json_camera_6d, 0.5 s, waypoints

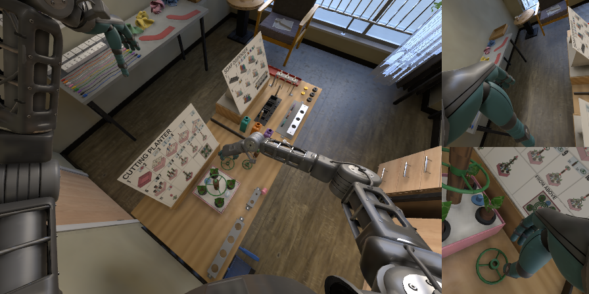R 44 62 829, 0 40 92, -100 -7 3, 44, tips 15 17 124, 24 76 126, 6 77 125, -10 40 66. L -270 -265 440, 0 41 91, -1 91 -41, 96, tips 15 12 123, 21 -106 124, 4 -106 125, -13 -107 122. Base. Head -10 66. Camera 894, 0 -41 -91
{"right": {"position": [0.044, 0.062, 0.829], "rotation": [-0.073, 0.914, -0.399, -0.997, -0.066, 0.030], "gripper": 0.044, "thumb": [0.015, 0.017, 0.124], "index": [0.024, 0.076, 0.126], "middle": [0.006, 0.077, 0.125], "ring": [-0.010, 0.040, 0.066]}, "left": {"position": [-0.270, -0.265, 0.440], "rotation": [1.000, 0.007, -0.004, -0.008, 0.911, -0.412], "gripper": 0.096, "thumb": [0.015, 0.012, 0.123], "index": [0.021, -0.106, 0.124], "middle": [0.004, -0.106, 0.125], "ring": [-0.013, -0.107, 0.122]}, "base": [0.000, 0.000, 0.000], "head": [-0.171, 1.151]}

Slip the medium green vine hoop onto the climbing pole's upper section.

{"right": {"position": [0.045, 0.090, 0.897], "rotation": [-0.072, 0.910, -0.408, -0.997, -0.065, 0.031], "gripper": 0.045, "thumb": [0.015, 0.017, 0.124], "index": [0.024, 0.076, 0.126], "middle": [0.006, 0.078, 0.125], "ring": [-0.010, 0.040, 0.065]}, "left": {"position": [-0.270, -0.265, 0.440], "rotation": [1.000, 0.007, -0.005, -0.008, 0.911, -0.412], "gripper": 0.096, "thumb": [0.015, 0.012, 0.123], "index": [0.021, -0.106, 0.124], "middle": [0.004, -0.106, 0.125], "ring": [-0.013, -0.107, 0.122]}, "base": [0.000, 0.000, 0.000], "head": [-0.168, 1.150]}
